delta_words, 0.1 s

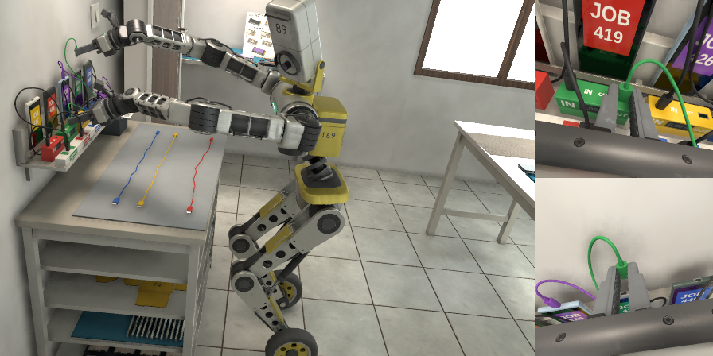R -583 412 1613, -91 42 0, 0 0 100, 11. L -538 579 1408, -91 42 -1, -1 0 100, 15. Base. Camera 792, 6 45 89, 99 -13 0

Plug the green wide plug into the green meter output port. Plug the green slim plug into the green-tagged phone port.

R right 0 close 11 L up 1 open 11 B500500500
